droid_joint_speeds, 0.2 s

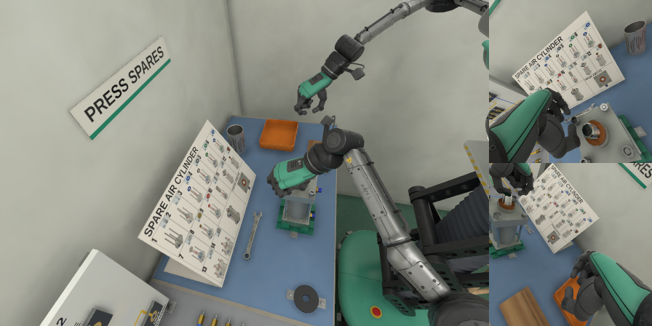R joints 112 69 -123 115 75 -40 28, 481 -227 229, -1 1 -100, 90 43 0, 8, tips 17 30 106, 18 64 108, 6 44 74, -10 40 66, -21 39 60. L joints 51 31 -58 106 24 -90 63, 510 78 199, 0 0 -100, -99 -12 0, 9, tips 17 -30 106, 18 -64 108, 6 -43 75, -10 -40 66, -21 -39 59. Torso joints 360. Base. Camera 475 452 729, 25 -63 -74, -96 -26 -10

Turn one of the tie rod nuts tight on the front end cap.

[0.00, 0.00, 0.00, 0.00, 0.00, 0.00, 0.00, 0.92, 0.000, 0.000, 0.000, 0.000, 0.000, 0.000, 0.000, 0.000, 0.000, 0.000, 0.000, 0.000, 0.000, 0.000, 0.000, -0.05, -0.02, -0.03, -0.05, -0.07, 0.04, 0.05, 0.90, 0.000, 0.000, 0.000, 0.000, 0.000, 0.000, 0.000, 0.000, 0.000, 0.000, 0.000, 0.000, 0.000, 0.000, 0.000, 0.000, 0.000, 0.000, 0.00]
